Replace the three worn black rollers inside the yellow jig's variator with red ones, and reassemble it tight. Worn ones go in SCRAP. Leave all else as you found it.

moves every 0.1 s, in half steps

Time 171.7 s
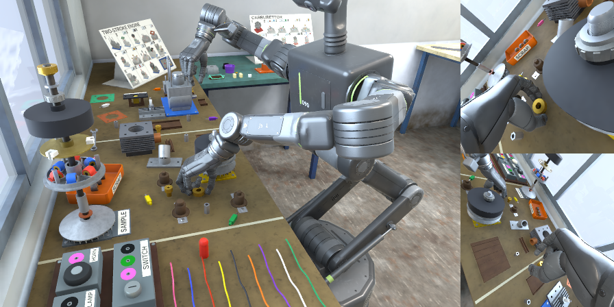C530 R469592527500600500437500422011t515528624i515565625m506543574r490540566l479539559e504570618 L477639436500600500600500493035t515478624i524429625m506428625r490460566l478461559e556566382

Lt500496500i500505500m500505500
Lt500496500i500505500m500505500
Lt500496500i500505500m500505500
Lt500500499i500506500m500499500
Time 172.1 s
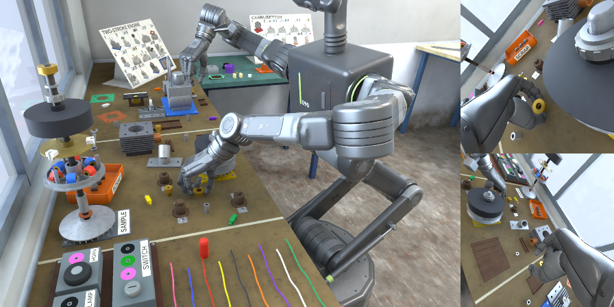C530 R469592527500600500437500422011t515528624i515565625m506543574r490540566l479539559e504570618 L477639436500600500600500493027t515476625i524434626m506433626r490460566l478461559e556566382

Lt500497499i500502499m500501499
Lt501490498i499503499m500504499r500500498l501500499
Lt501487498i499503499m500505499r500500497l501500497
Lt501490498m500504499
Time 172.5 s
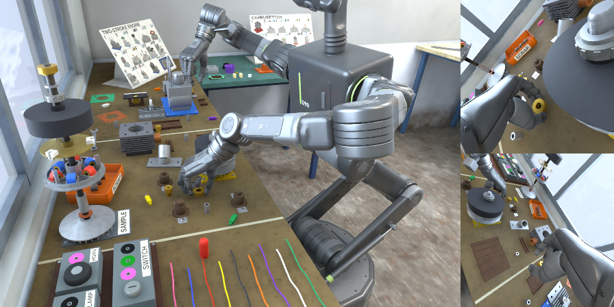C530 R469592527500600500437500422011t515528624i515565625m506543574r490540566l479539559e504570618 L477639436500600500600500493026t515474624i524434626m506433625r490460564l479461557e556566382

L503492499t501490498i499505498m500505498r500500497
L503484499i499506498r500500497l500500498
L503466499l501499498
L503446499t501489497r500500497l501499498e510466502
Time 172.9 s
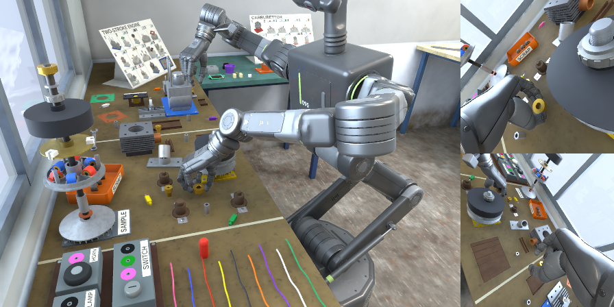C530 R469592527500600500437500422011t515528624i515565625m506543574r490540566l479539559e504570618 L477635436500600500600500493025t515474624i524434625m506433625r490460561l479460555e557565381

L503422499l500499498e514456504
L502402501t501488497i499506499m500506498r500499497l500500498e517446505
L502390501t501486497i499507499l500500498e521446507
L502386501500498500500i499507498m499507497r500499498l500499498e519444511
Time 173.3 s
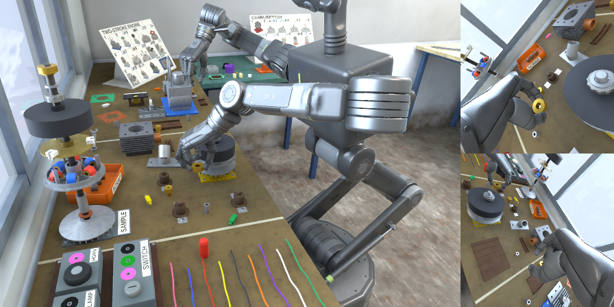C530 R469592527500600500437500422011t515528624i515565625m506543574r490540566l479539559e504570618 L477617436500600500600500493025t515474624i524434626m507433625r490459558l479460552e560555382

L504400506500484500500e511448515
L509428515500464500500r499499499e494448528
L511456526501442498500e475446544
L513474536500422500500e455442564
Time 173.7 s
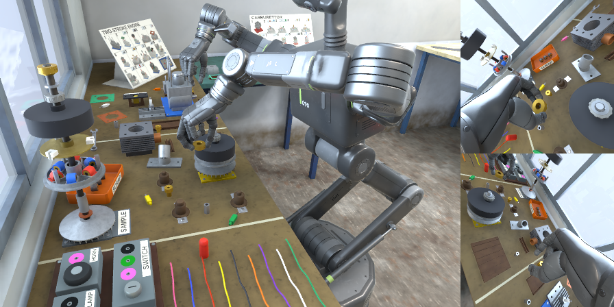C530 R469592527500600500437500422011t515528624i515565625m506543574r490540566l479539559e504570618 L479604439501600500598499521025t515474624i524435625m506434625r490458557l478458551e560545387

L515484541500410500500m500506498r500499499e442444580
L515488541500406500500e436450592
L516488539500406500500
L516488539498406499500
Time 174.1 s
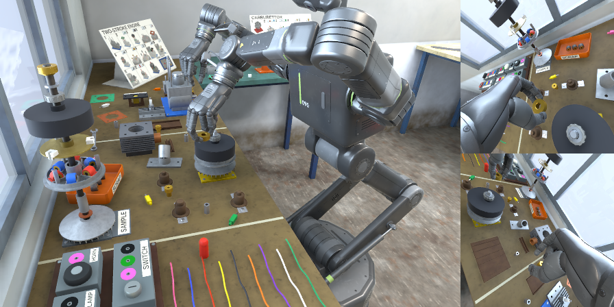C530 R469592527500600500437500422011t515528624i515565625m506543574r490540566l479539559e504570618 L481602447500600500566500575025t515474624i524435625m506434625r490458556l478458551e548535404

L518488540500406500500
L518488540500406500500e447490597
L518490540500408500500e454496591
L515488541500408500500e450524570
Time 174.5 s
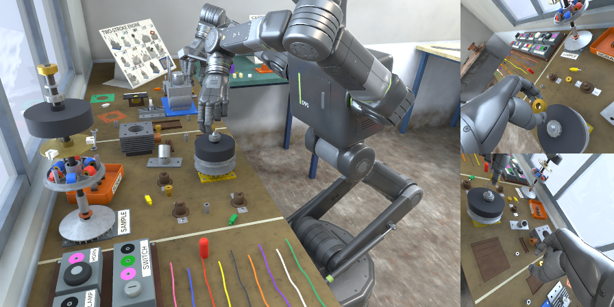C530 R469592527500600500437500422011t515528624i515565625m506543574r490540566l479539559e504570618 L484600456500600500509500600025t515474624i524435625m506434625r490458556l478458551e538532422

L515488541500408500500e443552552
L517490538500408500500e456540551
L516496533500416500500e474514556
L514508528500432500500e487500551
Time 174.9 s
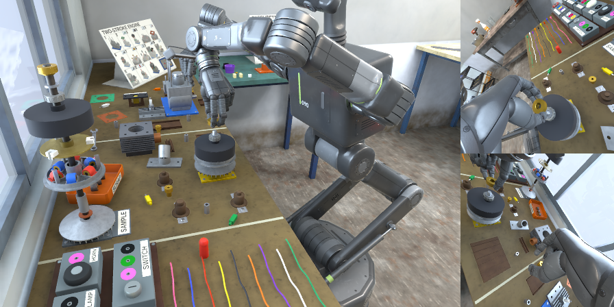C530 R469592527500600500437500422011t515528624i515565625m506543574r490540566l479539559e504570617 L487599463500600500451500587025t515474624i524435625m506434625r490458556l478458551e530538432

L510518517500458500500e493498536
L506524507500480500500e497502518
L502518501e498502510
hold
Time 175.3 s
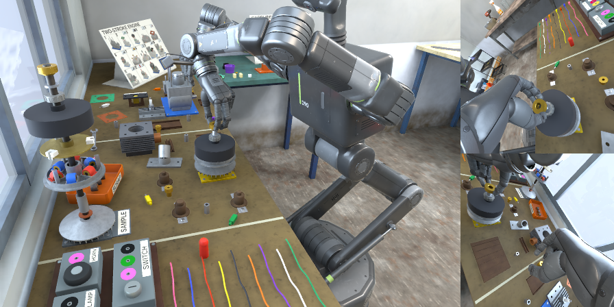C530 R469592527500600500437500422011t515528624i515565625m506543574r490540566l479539559e504570617 L487603465500600500439500580025t515474624i524435625m506434625r490458556l478458551e529538437

L503500499
hold
hold
L503504497
L503508497t500486496m501506498r500499499
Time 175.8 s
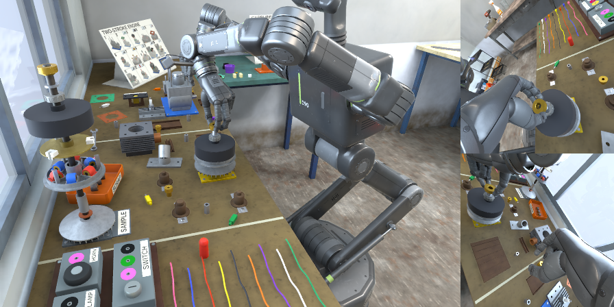C530 R469592527500600500437500422011t515528624i515565625m506543574r490540566l479539559e504570618 L487604465500600500440500580025t515474624i524435625m506434625r490458556l478458551e529538437

L503512497
L503510499e499500506
L503508499
hold
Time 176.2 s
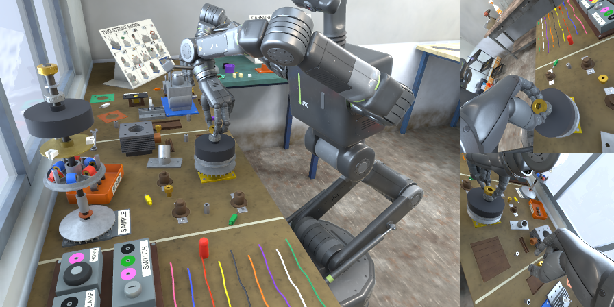C530 R469592527500600500437500422011t515528624i515565625m506543574r490540566l479539559e504570617 L487606465500600500440500580025t514474624i524435625m507434625r490457556l478458551e529539438

hold
L504500500500548500500e497516472
L504500500500594500500e495534441
L503498499502620501500
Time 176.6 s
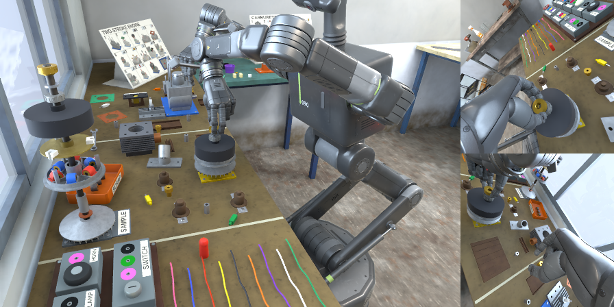C530 R469592527500600500437500422011t515528624i515565625m506543574r490540566l479539559e504570618 L487606465500600500474500597025t515474624i524435625m507434625r490457556l478458551e529541432

L503498499502622501500
L503498499500626500500
L503500499499626502500
L503500499500624500500
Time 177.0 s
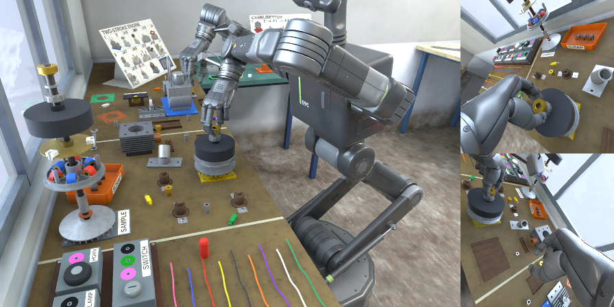C530 R469592527500600500437500422011t515528624i515565625m506543574r490540566l479539559e504570618 L487606465500600500554500584025t515474624i524435625m507434625r490457556l478458551e534541419

L503498497500624500500e552510405
L503500497500624500500
L505500498502622501500
L503500497502620501500e558554405
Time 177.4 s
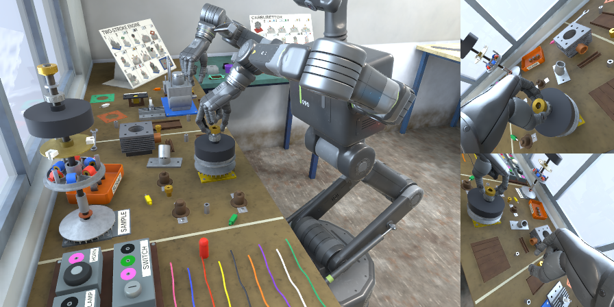C530 R469592527500600500437500422011t515528624i515565625m506543574r490540566l479539559e504569618 L487606465501600500599499516025t515474624i524434625m507433625r490457556l478458551e544546399

L503498497502616501500
L503498497501608503500
L503498497501602503500
L503500497502598501500
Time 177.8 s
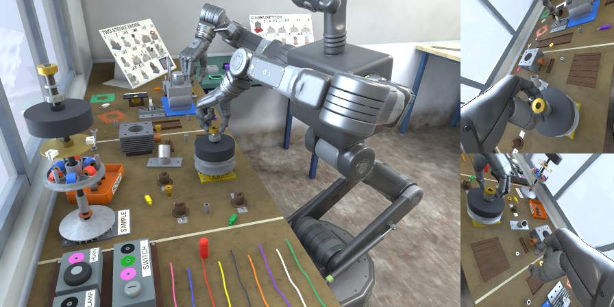C530 R469592527500600500437500422011t515528624i515565625m506543574r490540566l479539559e504570618 L487606465500600499585499447025t515473624i524434625m507433625r490457556l478458551e552557387

L501500498502596501500e488576486
L501500498502594501500t502487497e471586503
L502500496500600500500
L502500496500610500500
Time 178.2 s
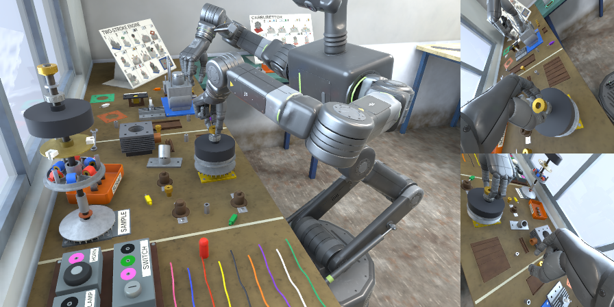C530 R469592527500600500437500422011t515528624i515565625m506543574r490540566l479539559e504570618 L487606465500600499535499406025t516473624i524434625m507433625r490457556l478458551e548571386

L503500499500618500500
L503500499500622500500
L503500499500624500500e424508585
L503500499500624500500e430486592
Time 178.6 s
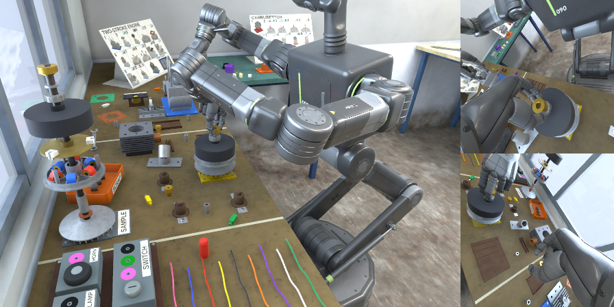C530 R469592527500600500437500422011t515528624i515565625m506543574r490540566l479539559e504570618 L487606465500600500456500410025t516473624i524434625m507433625r490457556l478458551e535577399

L503500499500624500500e440452594
L503500499498626499500e454422598
L503498499497622501500e465412596
L503498499497616501500e480400598
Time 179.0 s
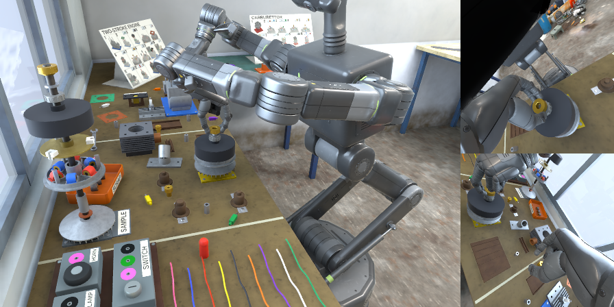C530 R469592527500600500437500422011t515528624i515565625m506543574r490540566l479539559e504570618 L487606465500600501404500472025t516474624i524434625m507434625r490457556l478458551e525565417

L503500499499616502500e495390598
L503498497499618502500e508394593
L503498497497604501500t500492498i499504499m500504499e509428571
L503496497497564501500t500499500i500501500m500501500
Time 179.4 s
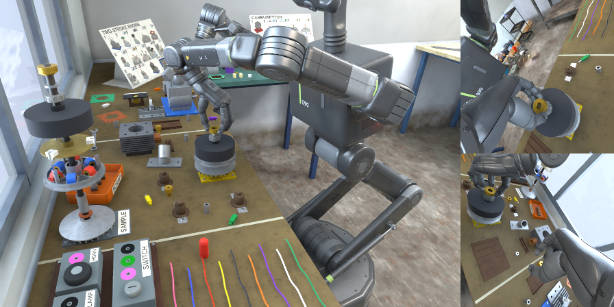C530 R469592527500600500437500422011t515528624i515565625m506543574r490540566l479539559e504570618 L487606465500600500410500543026t517474624i524434625m507434625r490457556l478458551e526547433

Lt500501500i500499500m500499500
Lt499501500i500498500m500498500
Lt499501500i500498500m500497500
Lt499502500i500497500m500497500
Lt499504500i500495500m500495500r500502502l500501501
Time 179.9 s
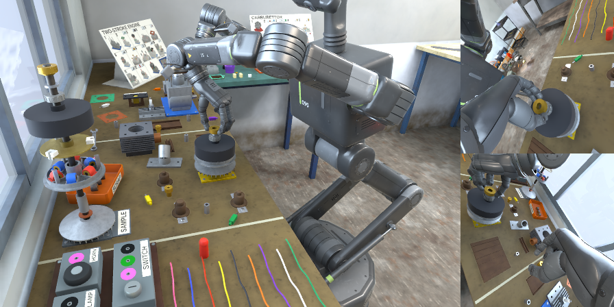C530 R469592527500600500437500422011t515528624i515565625m506543574r490540566l479539559e504570618 L487606465500600500412500547031t516477625i524431625m507431625r490457556l478458551e526545434

Li500495500r500501504l500501503
Lr500503505l501503504
L501498498500478500500r500501506l501501505
L500498500500436500500e492530479
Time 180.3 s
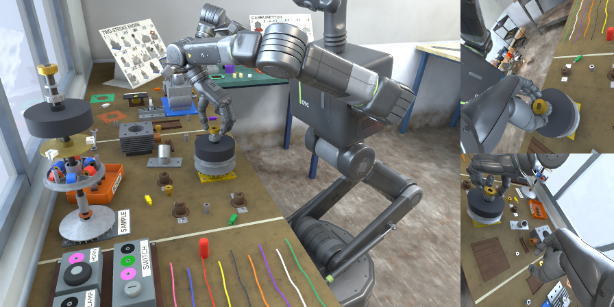C530 R469592527500600500437500422011t515528624i515565625m506543574r490540566l479539559e504570618 L487606465500600500410500543039t516480625i524427625m507427625r490460561l479461555e526546434

L501498498500398500500m500499500r500500504l500500503e493556445
L503500497500380500500e500566419
L503498497500376500500r500500502l500500502
L503498497500376500500
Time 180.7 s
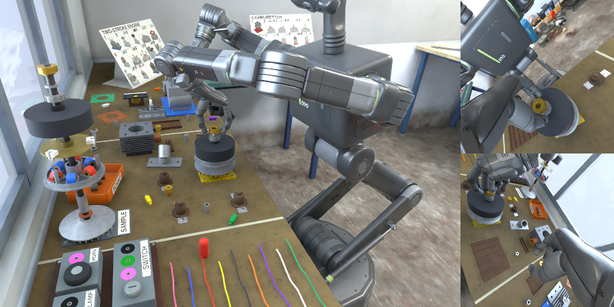C530 R469592527500600500437500422011t515528624i515565625m506543574r490540566l479539559e503570617 L487606464500600500404500471039t516481625i524426625m507426625r490460565l479461558e526556420

L504498500500378500500r500500501e544520403
L504498500502378501500e556524395
L502498501502376501500
L503498499502376501500e576482415
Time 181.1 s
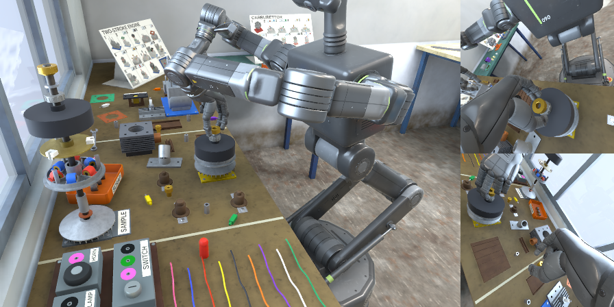C530 R469592527500600500437500422011t515528624i515565625m506543574r490540566l479539559e504570618 L487606465501600499457500410039t516481625i524426625m507426625r490460566l479461559e536559401

L503496499501376503500
L504496500501376503500e585428454
L504498502501382503500
L504498502501392503500e564382523
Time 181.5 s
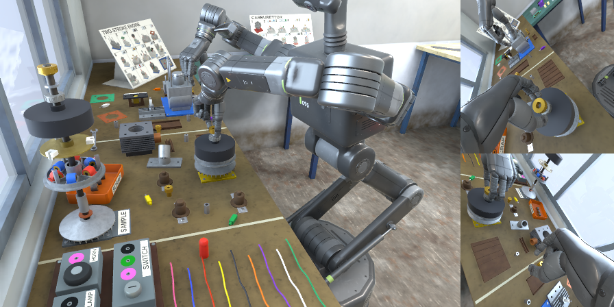C530 R469592527500600500437500422011t515528624i515565625m506543574r490540566l479539559e504570618 L487606465501600499538499408039t516481625i524426625m507426625r490460566l479461559e552546392

L503498503499398502500
L504498502500402500500e547338624
L504498502500402500500
L503498497499412502500
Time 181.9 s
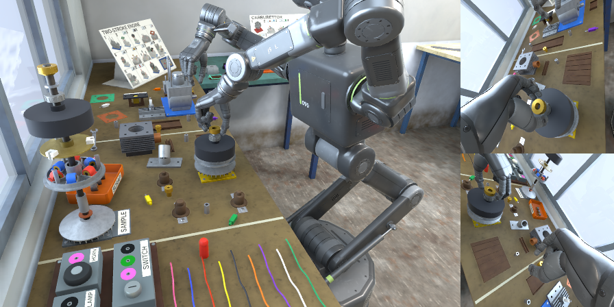C530 R469592527500600500437500422011t515528624i515565625m506543574r490540566l479539559e504570618 L487607465501600500587499452039t516481625i524426625m507426625r490460566l479461559e561517413

L502496496499434502500
L502496496502452501500e517462623
L502498494502462501500e508486558
L502500496500466500500e502496527
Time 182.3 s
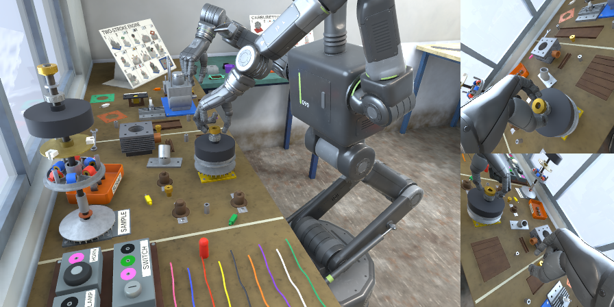C530 R469592527500600500437500422011t515528624i515565625m506543574r490540566l479539559e503570617 L487606465501600500599499487039t516481625i524426625m507426625r490460566l479461559e566506440

L500498500500466500500e496500515
L502498501500464500500e496500515
L502498501500452500500e491500520
L502500501500422500500e477508523
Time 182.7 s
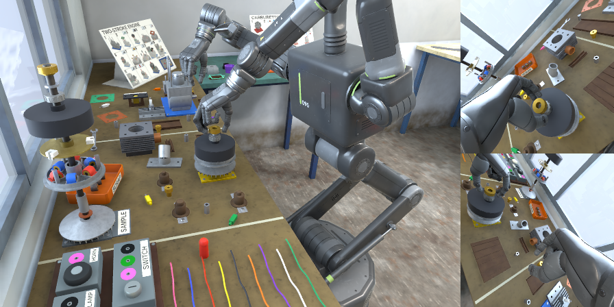C530 R469592527500600500437500422011t515528624i515565625m506543574r490540566l479539559e504570618 L487606465501600500599499513039t516481625i524426625m507426625r490460566l479461559e565506443

L500498500500394500500e455522518
L500498500499378502500e432536506
L502500501500376500500e415552496
L503500499500378500500e405566488
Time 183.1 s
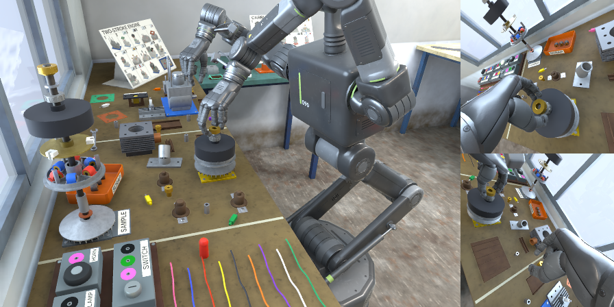C530 R469592527500600500437500422011t515528624i515565625m506543574r490540566l479539559e504570618 L487606465500600500563500578039t516481625i524426625m507426625r490460566l479461559e554511444

L504500500501376498500t499495500i500504500m500504500e401582482
L504500500501376498500i500505500e402596475
L504502500501376498500t500495500i500505500m500504500e410606472
L503502499500376500500t500495500i500505500m500504500e420612468
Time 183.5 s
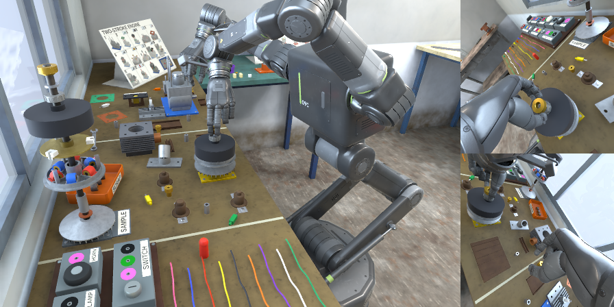C530 R469592527500600500437500422011t515528624i515565625m506543574r490540566l479539559e504570617 L487606465500600500485500599031t515476624i524431625m507430625r490460566l479461559e536529440

L503500497501394498500t500495500i500505500m500504500
L505500498501436498500t500495500i499500500m500502500
L504500500t501496499i499502500
Lt502490497i499504499m499503499r500500498l500500498
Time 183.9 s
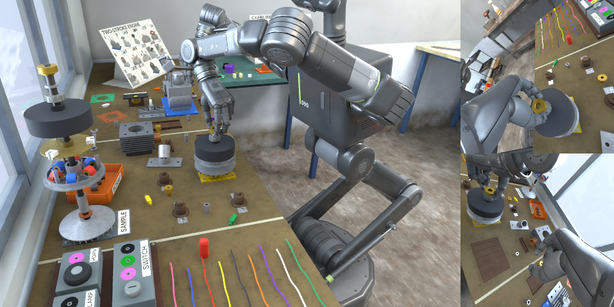C530 R469592527500600500437500422011t515528624i515565625m506543574r490540566l479539559e504570618 L487606465500600499440500580027t515475625i524432626m507432625r490460566l479461559e529539438

Lt501485496i499507498m499505498r500500497l501500497
L503500499502504501500i499507498
L504500500501538498500t500486496r500500497l501499498e497512481
L504500500501582498500r500500497l501500498e493532451
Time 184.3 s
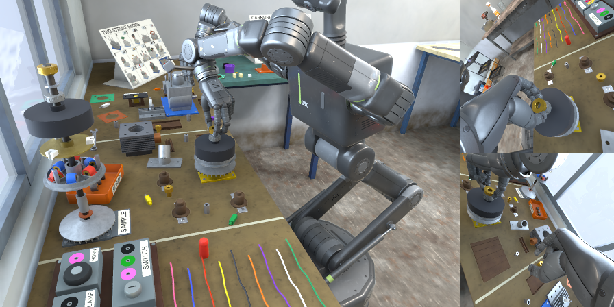C530 R469592527500600500437500422011t515528624i515565625m506543574r490540566l479539559e504570617 L487607465500600500447500585025t516473624i524433625m506433625r490460563l479460556e529539436

L503500499500612500500t500488497l500500498e499534432
L503498499501622503500t499487496i499507498r500500497l500500498
L503498499502624501500l500500498e536474441
L503498499500624500500r500499497l500499498
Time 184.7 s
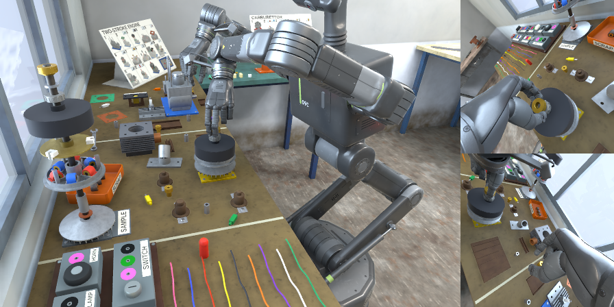C530 R469592527500600500437500422011t515528624i515565625m506543574r490540566l479539559e504570618 L487607465500600500522500597025t515473624i524433625m506433625r490460559l479460553e531541424

L503500499500622500500l500499498
L503498499500622500500
L503498497502624501500t500487497r499499499l500499499
L503498497502624501500
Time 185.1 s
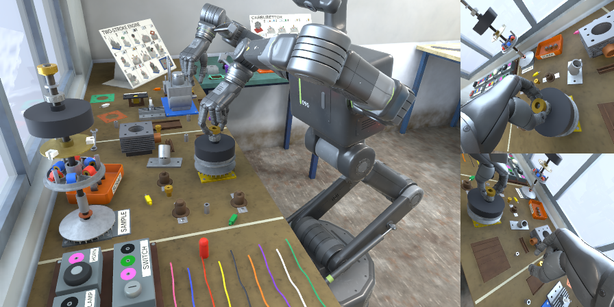C530 R469592527500600500437500422011t515528624i515565625m506543574r490540566l479539559e504570618 L487607465501600500587499549025t515473624i524433625m506433625r490459557l479459552e541543406

L502500496502620501500e558548405
L501500498500614500500r500499499
L501498498500608500500
L501500498502602501500
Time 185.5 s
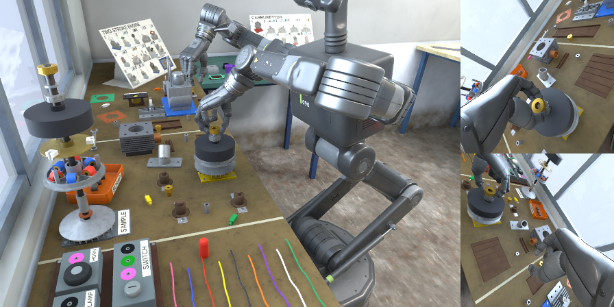C530 R469592527500600500437500422011t515528624i515565625m506543574r490540566l479539559e504570618 L488607465501600499596499473025t515473624i524434625m506433625r490458556l478458551e550552390

L501498498502598501500
L501498498502594501500e493576482
L498498499503594499500e473592497
L499500497503600499500
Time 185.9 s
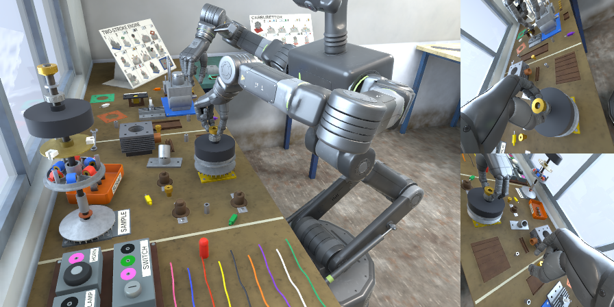C530 R469592527500600500437500422011t515528624i515565625m506543574r490540566l479539559e504570618 L487607465500600499561499421025t515473624i524434625m506433624r490458556l478458551e550566385

L501500498501608498500
L500500500501614498500
L500498500501622498500
L502498501501624498500e425512583
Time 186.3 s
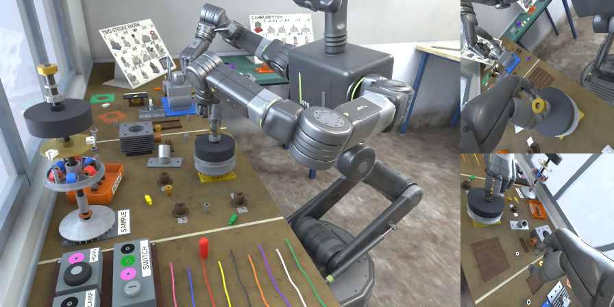C530 R469592527500600500437500422011t515528624i515565625m506543574r490540566l479539559e504570618 L487607465499600499489499401025t516473624i524433625m506433624r490458556l478458551e539577394

L502500501501624498500e428494593
L501500503501626498500e437460597
L503500503499626497500t498487497r500499499e446434601
L504498502498624499500e460420598
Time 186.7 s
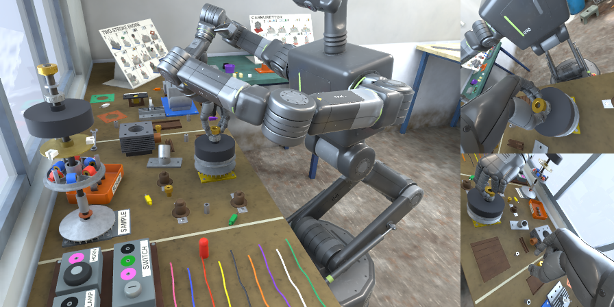C530 R469592527500600500437500422011t515528624i515565625m506543574r490540566l479539559e504570618 L487607465499600500419500441025t515473624i524433625m506433624r490458556l478458551e527571411

L503498503498622499500e476400603
L503498503498620499500e491384607
L504498502498620499500e504396597
L504498502498608499500t499491498i499505499m500503499e506432572
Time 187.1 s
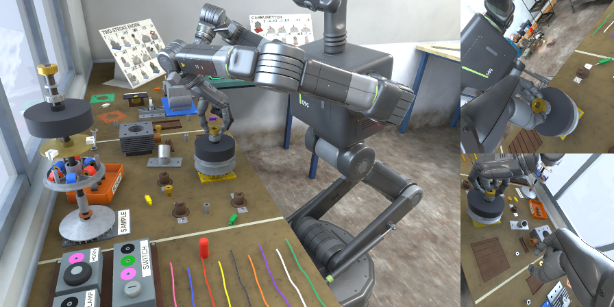C530 R469592527500600500437500422011t515528624i515565625m506543574r490540566l479539559e504570618 L487607465499600500402499519025t515473624i524433625m506433625r490457556l478458551e525551430

L504496502499568497500t500498500i500501500m500501500
Lt500501500i500499500m500499500
L504496500t500501500i500499500m500499500
Lt499502500i500498500m500498500
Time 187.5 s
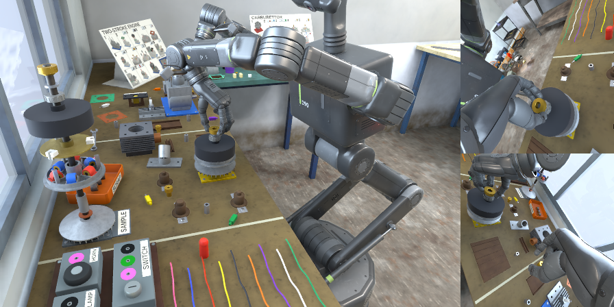C530 R469592527500600500437500422011t515528624i515565625m506543574r490540566l479539559e504570617 L487607465500600500412500547028t515475625i524432625m506431625r490457556l478458551e525547434

Lt499502500i500497500m500497500
Lt499506500i500495500m500495500r500501502l500501501
Lt500505500m500497500r500503503l500501504
Lt500503500m500498500r500502506l500501503
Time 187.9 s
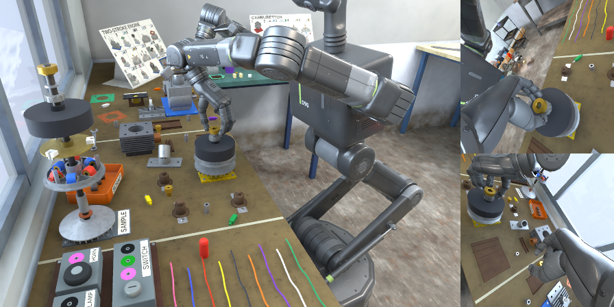C530 R469592527500600500437500422011t515528624i515565625m506543574r490540566l479539559e504570618 L487607465500600500412500547037t515480625i524427625m506427625r490459557l478459552e525547434

L501498498500482500500r500501504l501501505
L503498499501440503500l500500503
L503498499502400501500r500500502l500500503e493548449
L503498499500382500500r500500502e498570423
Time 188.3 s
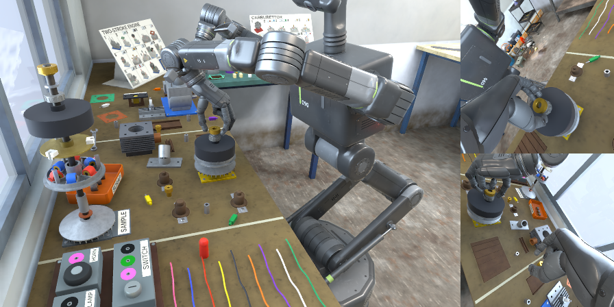C530 R469592527500600500437500422011t515528624i515565625m506543574r490540566l479539559e504570618 L487607465499600500401499514039t515480625i524426625m506427625r490460562l478460557e525550429

L502500496501378498500r500500502
L503498497500376500500r500500502l501500501
L504496500500376500500r500500502
L504496500500378500500r500500502e558520396
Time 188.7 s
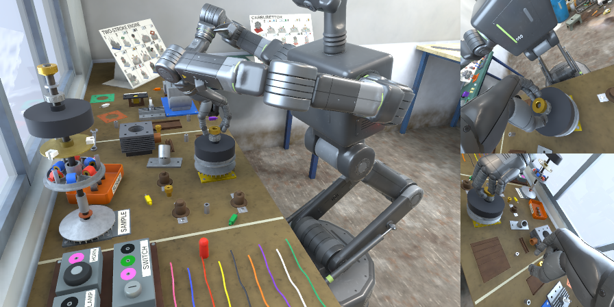C530 R469592527500600500437500422011t515528624i515565625m506543574r490540566l479539559e504570618 L487607465500600499423500436039t515480625i524426625m506427625r490460564l479460558e530558411

L503498499500378500500l500501501
L503500499502374501500e575488410
L503498499501376503500
L504496500501376503500e582436450
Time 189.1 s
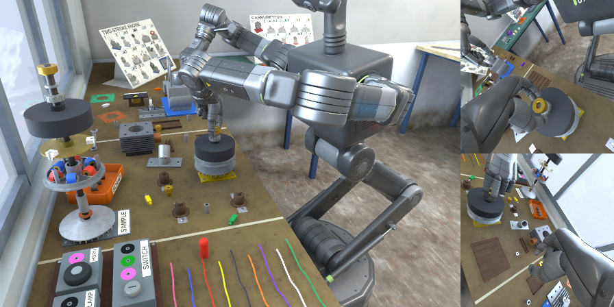C530 R469592527500600500437500422011t515528624i515565625m506543574r490540566l479539559e504570618 L487607465501600499496499400039t515480625i524426625m506427625r490460566l478461559e544556394

L504496500501382503500e576410480
L504496502501392503500
L504498502499400502500e551370554
L504498502500404500500e545348604
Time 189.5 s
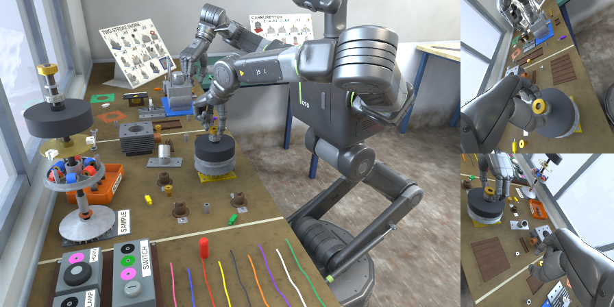C530 R469592527500600500437500422011t515528624i515565625m506543574r490540566l479539559e504570618 L487607465500600499565499424039t515480625i524426625m506427625r490460566l478461559e556536395

L504498502500406500500
L504498500502412501500e539354708
L503496497501426503500
L502496494499442502500e522442657
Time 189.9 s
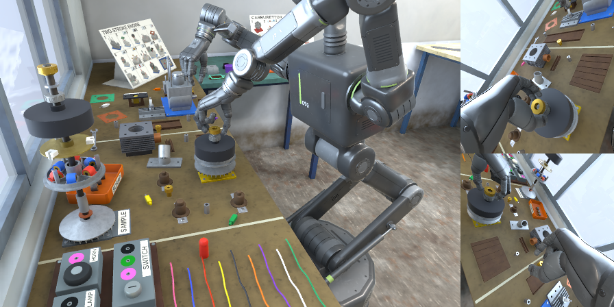C530 R469592527500600500437500422011t515528624i515565625m506543574r490540566l479539559e504570618 L487607465500600500596500472039t515480625i524426625m506427625r490460566l478461559e564508431

L502498496500452500500e508480584
L500500496500456500500e501494539
L499500497500456500500e497500523
L500498500500442500500e491502522
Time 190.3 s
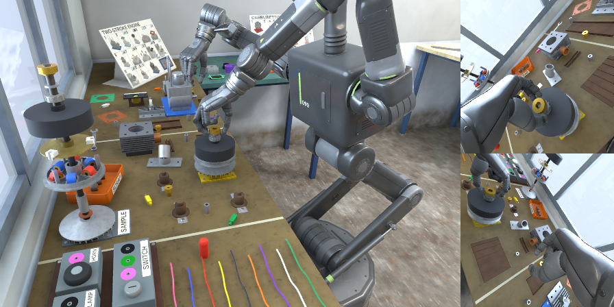C530 R469592527500600500437500422011t515528624i515565625m506543574r490540566l479539559e503570617 L487607465500600500600500503039t515480625i524426625m506427625r490460566l478461559e565506442

L502498501500414500500e475510522
L502498501502390501500e452522514
L502498501501378503500e431538503
L502498501500374500500e414554493
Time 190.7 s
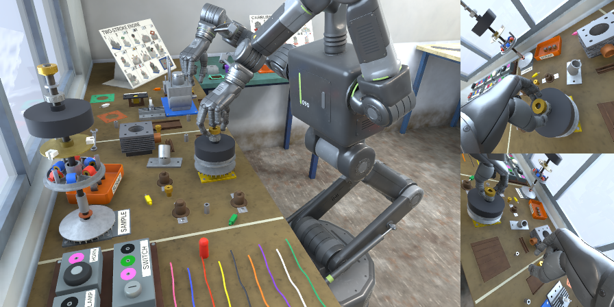C530 R469592527500600500437500422011t515528624i515565625m506543574r490540566l479539559e504570618 L487607465500600500576500565039t515480625i524426625m506427625r490460566l478461559e557509445

L503500499500376500500e405570488
L503500499501376498500t500494500i500505500m501504501e401584482
L503500499501376498500e401598477
L504500500501378498500t500494500i500505500m500505500e410606470
